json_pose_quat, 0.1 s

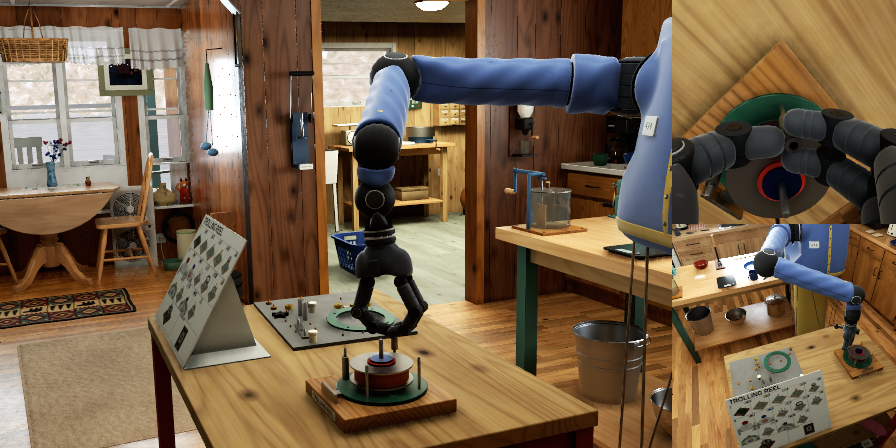R 726 44 948, -9 8 -99, -84 53 12, 0, tips 0 -11 158, 15 9 159, -15 9 159. Base. Camera 1013 1394 1396, -13 -98 -17, -99 14 -3
{"arm": {"position": [0.726, 0.044, 0.948], "rotation": [0.021, 0.481, -0.874, -0.057], "gripper": 0.000, "thumb": [0.000, -0.011, 0.158], "index": [0.015, 0.009, 0.159], "middle": [-0.015, 0.009, 0.159]}, "base": [0.000, 0.000, 0.000]}

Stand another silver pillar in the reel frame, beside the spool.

{"arm": {"position": [0.727, 0.044, 0.926], "thumb": [0.000, -0.010, 0.157], "index": [0.015, 0.007, 0.159], "middle": [-0.015, 0.008, 0.159]}}
